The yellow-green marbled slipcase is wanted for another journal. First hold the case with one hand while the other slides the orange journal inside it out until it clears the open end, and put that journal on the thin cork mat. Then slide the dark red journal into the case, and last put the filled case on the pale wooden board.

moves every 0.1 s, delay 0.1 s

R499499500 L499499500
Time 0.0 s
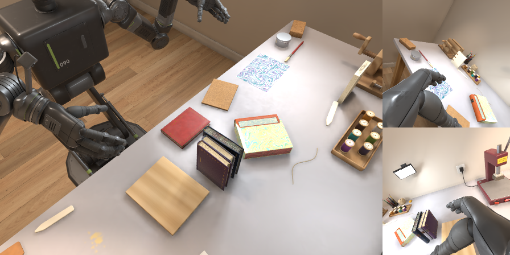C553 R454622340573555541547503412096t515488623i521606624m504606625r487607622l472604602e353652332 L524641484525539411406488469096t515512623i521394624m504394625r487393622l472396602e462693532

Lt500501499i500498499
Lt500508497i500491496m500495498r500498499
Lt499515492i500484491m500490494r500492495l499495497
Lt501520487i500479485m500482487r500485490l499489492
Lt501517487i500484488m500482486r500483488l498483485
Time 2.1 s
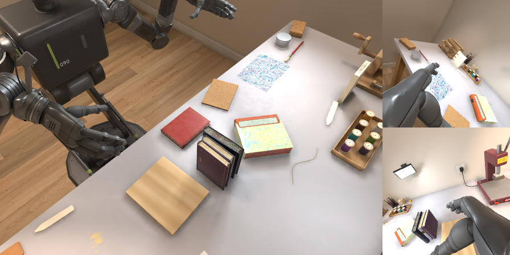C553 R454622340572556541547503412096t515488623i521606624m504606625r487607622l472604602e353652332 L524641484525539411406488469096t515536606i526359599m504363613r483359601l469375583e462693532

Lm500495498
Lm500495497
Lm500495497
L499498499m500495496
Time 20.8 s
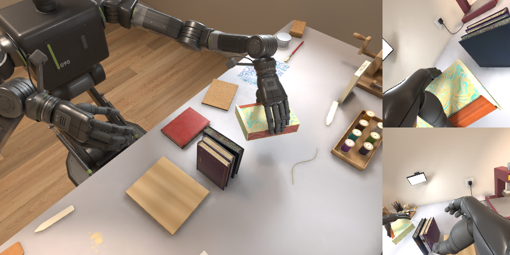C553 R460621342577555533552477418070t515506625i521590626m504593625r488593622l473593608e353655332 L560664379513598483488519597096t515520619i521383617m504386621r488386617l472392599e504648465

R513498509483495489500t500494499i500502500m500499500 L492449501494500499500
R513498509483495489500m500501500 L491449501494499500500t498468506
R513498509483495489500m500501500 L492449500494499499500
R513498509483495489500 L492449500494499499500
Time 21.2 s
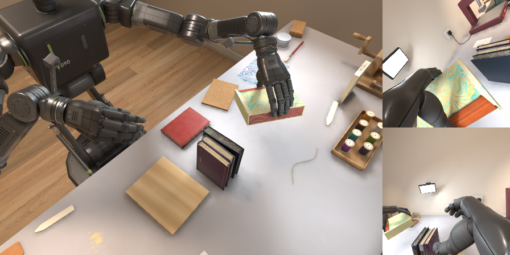C553 R466621345582552526553451431074t515503625i521592626m504592625r488593622l472594607e355659334 L557645379513596475487527595096t515520619i521384617m504386621r488386617l472392599e505643466

R513499509483495490500 L491450500495499499500
R513498509483495490500 L491449500494499499500
R513498508483495489500 L491449501494499499500
R513499508483495489500 L491449501494500499500
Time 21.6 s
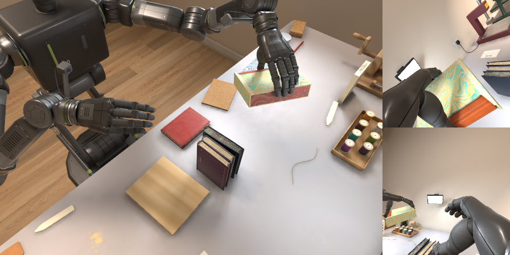C553 R472620348586546520550430449076t515501624i521592626m504592625r488593622l472594607e357663336 L555626379515593467486535593096t516520619i521384617m504386621r488386617l472392599e506635465

R512498508483495489500 L490453500494500499500
R510497507483494490500 L488459498494499499500
R506497504483494490500 L483470494494499499500t498468506
R503496501483495489500 L478481490493499499500
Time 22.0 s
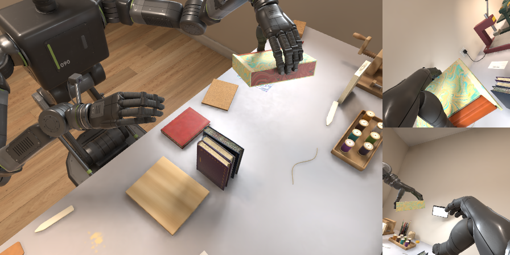C553 R478620350591539517542414471076t515501624i521592626m504592625r488593622l472594607e358664336 L551610378516590460485542590096t516520619i521384617m504386621r488386617l472392599e505628464

R500496500483495489500 L474492487493499499500e501514502
R499496499483495490500 L473499486493499499500t497469506
R497495498483495490500 L472502486493499499500
R497495498483494490500 L471503485493499499500
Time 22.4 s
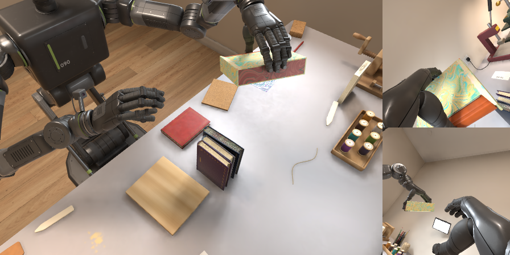C553 R478618350594530515531405496076t515501624i521592626m504592625r488593622l472594607e355659334 L541607373517586452485550585096t516520619i521384617m504387621r488386617l472392599e506632464

R497495499483494490500 L470502485493499499500
R497495498483494490500e498475494 L471502485493499499500m500512502
R497496498483495489500e501478495 L471503485493499499500
R498495498483495489500e504480496 L471503485493500499500
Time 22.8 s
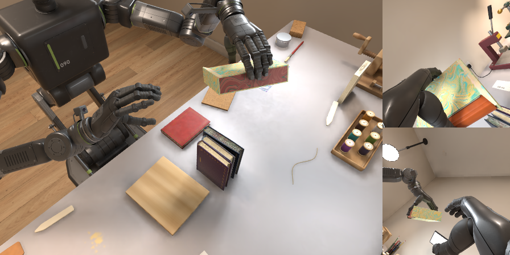C553 R478617349596522516518404521076t515501624i521592626m504592625r488593622l472594607e353650331 L530609366519581444484559579096t516521619i521384617m504387621r488386617l472392599e505640464

R498496499483495490500e506482497 L471504485493500499500
R498494499483494490500e508481498 L472502485493499499500
R498495499483494490500e509483499 L471503485492499499500t497469506
R499495499483495490500e511482499 L471503485493499499500
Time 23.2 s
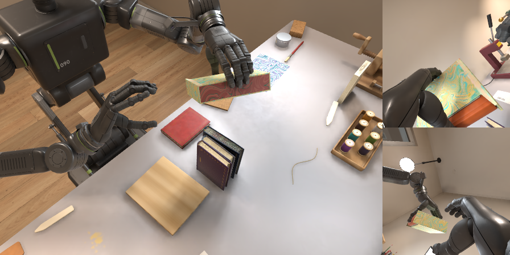C553 R477615348597512519503410544076t515501624i521592626m504592625r488593622l472594607e354642330 L519611360520575437484566573096t516521618i521384617m504387621r487387617l472392599e503647462

R499496498484495491500e511485500 L474503487493499499500
R499495498486496492500e511488500 L476501488494499499500i500520506
R499496499489497494500e508492501 L482501492496500499500m501512502
R499497501493498496500e507492500 L487500495497500499500r500509503
